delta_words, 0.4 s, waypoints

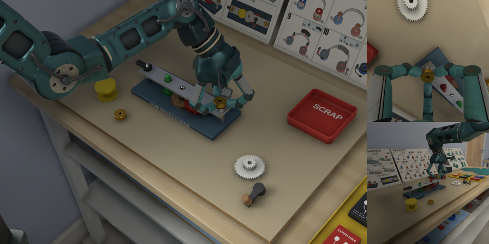R 1 818 817, 0 100 1, -93 0 36, 28, tips 0 -23 135, 19 11 135, -19 11 135. Base. Camera 894, -7 72 69, 100 9 0

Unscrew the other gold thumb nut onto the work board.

R right 1 tipnear 1 cw 52 open 1t500499501i500500500m499501501 B500500500
